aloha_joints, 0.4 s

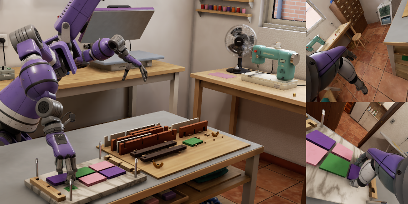R joints 54 127 -86 91 104 -7 38, 174 -740 37, -4 -3 -100, 49 -87 1, 51, tips 15 12 124, 24 76 126, 7 79 125, -10 43 56. L joints 58 70 -8 131 63 -89 41, 455 302 121, 0 0 -100, -100 0 0, 96, tips 15 12 123, 21 -106 124, 4 -106 125, -13 -107 122. Torso joints 361. Base. Camera 296 -2047 654, 11 96 -27, 99 -10 4
[1.016, 1.227, -0.144, 2.286, 1.102, -1.560, 0.713, 1.00, 0.015, 0.012, 0.123, 0.021, -0.106, 0.124, 0.004, -0.106, 0.125, -0.013, -0.107, 0.122, 0.935, 2.214, -1.506, 1.596, 1.817, -0.128, 0.666, 0.53, 0.015, 0.012, 0.124, 0.024, 0.076, 0.126, 0.007, 0.079, 0.125, -0.010, 0.043, 0.056, 0.361, 0.000, 0.000, 0.000]

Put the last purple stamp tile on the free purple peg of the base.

[1.017, 1.226, -0.145, 2.286, 1.102, -1.560, 0.714, 1.00, 0.015, 0.012, 0.123, 0.021, -0.106, 0.124, 0.004, -0.106, 0.125, -0.013, -0.107, 0.122, 0.936, 2.212, -1.506, 1.595, 1.817, -0.128, 0.666, 0.67, 0.015, 0.006, 0.124, 0.024, 0.087, 0.126, 0.007, 0.086, 0.125, -0.010, 0.042, 0.061, 0.361, 0.000, 0.000, 0.000]
